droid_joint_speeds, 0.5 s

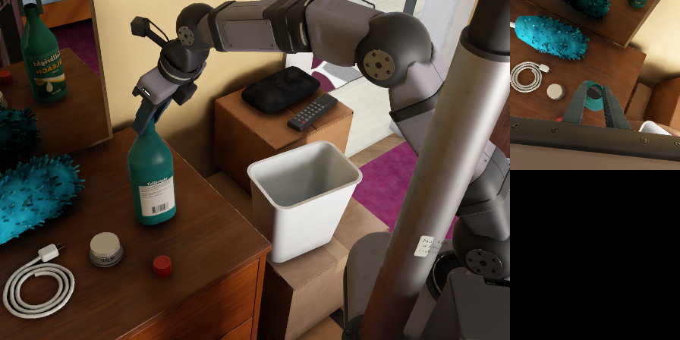R joints -63 36 74 0 42 1, 345 561 259, 22 42 -88, 89 -46 0, 30. Torso joints 836. Camera -471 312 920, 73 3 -68, 10 -99 6

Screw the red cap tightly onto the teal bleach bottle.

[0.07, -0.51, 0.68, 0.02, -0.17, -0.02, 1.00, 0.000]
